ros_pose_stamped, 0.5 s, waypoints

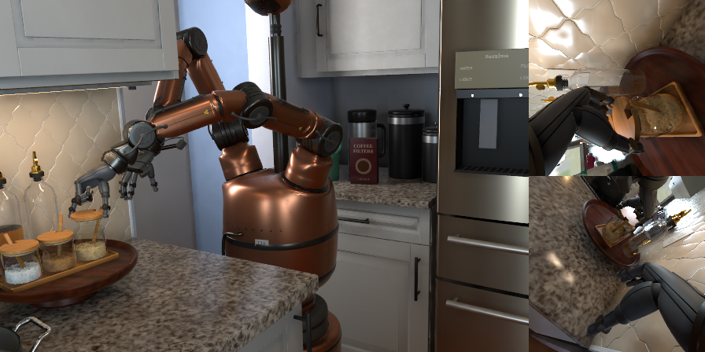R 474 -140 1068, 0 0 -100, 100 0 0, 81, tips 13 -10 103, 18 89 104, 3 90 105, -11 90 102. L 720 -51 1081, 45 22 -86, -45 89 -1, 49, tips 13 3 105, 13 -79 105, 5 -38 53, -8 -36 47. Camera 1434 947 1382, -80 -56 -20, -57 82 -5
right_pose: {position: {x: 0.4739, y: -0.1402, z: 1.0680}, orientation: {x: -0.707, y: -0.707, z: 0.000, w: 0.000}}
right_gripper: {position: 0.0806}
right_thumb: {thumb_x: 0.0125, thumb_y: -0.0103, thumb_z: 0.1033}
right_index: {index_x: 0.0178, index_y: 0.0890, index_z: 0.1043}
right_middle: {middle_x: 0.0033, middle_y: 0.0896, middle_z: 0.1053}
right_ring: {ring_x: -0.0106, ring_y: 0.0899, ring_z: 0.1022}
left_pose: {position: {x: 0.7199, y: -0.0507, z: 1.0813}, orientation: {x: -0.223, y: 0.939, z: 0.056, w: 0.255}}
left_gripper: {position: 0.0487}
left_thumb: {thumb_x: 0.0125, thumb_y: 0.0026, thumb_z: 0.1046}
left_index: {index_x: 0.0125, index_y: -0.0795, index_z: 0.1054}
left_middle: {middle_x: 0.0053, middle_y: -0.0378, middle_z: 0.0527}
left_ring: {ring_x: -0.0084, ring_y: -0.0361, ring_z: 0.0468}

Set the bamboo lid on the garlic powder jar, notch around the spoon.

right_pose: {position: {x: 0.4739, y: -0.1401, z: 1.0681}, orientation: {x: -0.707, y: -0.707, z: 0.000, w: 0.000}}
left_pose: {position: {x: 0.7216, y: -0.0511, z: 1.0754}, orientation: {x: -0.219, y: 0.940, z: 0.055, w: 0.256}}
left_gripper: {position: 0.0335}
left_thumb: {thumb_x: 0.0130, thumb_y: -0.0196, thumb_z: 0.1054}
left_index: {index_x: 0.0132, index_y: -0.0584, index_z: 0.1058}
left_middle: {middle_x: 0.0053, middle_y: -0.0378, middle_z: 0.0526}
left_ring: {ring_x: -0.0084, ring_y: -0.0361, ring_z: 0.0467}
